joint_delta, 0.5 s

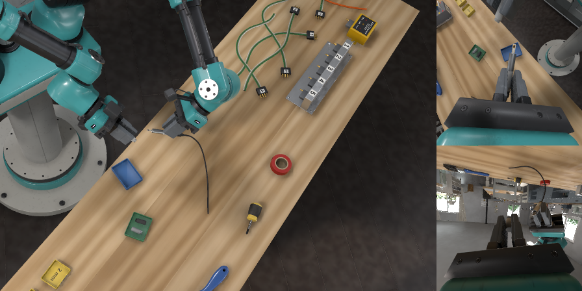R joints -36 30 119 42 -30 -63, 576 43 202, 82 35 -45, -50 83 -26, 11. L joints -4 35 87 29 68 -134, 615 152 174, -14 -72 -68, -83 45 -31, 11. Camera 1124 -345 1451, -27 39 -88, 64 76 14

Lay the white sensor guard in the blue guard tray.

R525520438753537837496 L500500500500500500489
